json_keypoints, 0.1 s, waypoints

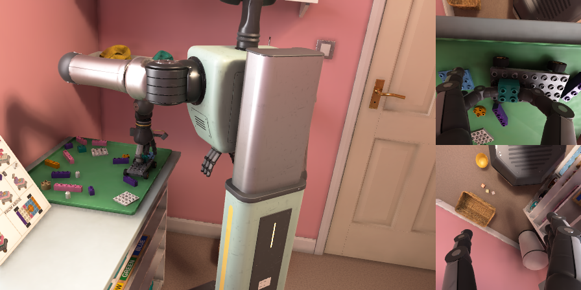R 347 -158 8, 0 0 -100, 0 100 0, 126, tips 0 -75 145, 23 74 147, 0 74 147, -23 74 147. L 470 139 41, 3 -1 -100, -76 65 -3, 26, tips 0 22 128, 23 -82 144, 0 -21 129, -23 -82 144. Base. Camera -818 646 716, 76 -51 -39, -52 -85 9
{"right": {"points": [347.6, -158.0, 127.9, 347.4, -231.0, 7.8, 347.4, -84.9, 7.9], "thumb": [0.0, -75.3, 145.1], "index": [23.0, 73.6, 146.7], "middle": [0.0, 73.6, 146.7], "ring": [-23.0, 73.6, 146.7]}, "left": {"points": [466.6, 141.1, 161.3, 452.7, 154.3, 40.6, 487.3, 124.4, 42.1], "thumb": [0.0, 22.4, 127.9], "index": [23.0, -81.7, 143.9], "middle": [0.0, -21.1, 129.3], "ring": [-23.0, -81.7, 143.9]}, "base": [0.0, 0.0, 0.000]}

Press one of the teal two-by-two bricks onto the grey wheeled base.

{"right": {"points": [348.1, -157.9, 127.9, 347.9, -231.0, 7.8, 348.0, -84.9, 7.9]}, "left": {"points": [465.2, 142.9, 159.3, 456.6, 150.5, 38.9, 480.0, 130.3, 39.9], "thumb": [0.0, 14.3, 124.9], "index": [23.0, -82.4, 143.6], "middle": [0.0, -8.1, 124.3], "ring": [-23.0, -82.4, 143.6]}, "base": [-0.3, -0.1, 0.000]}
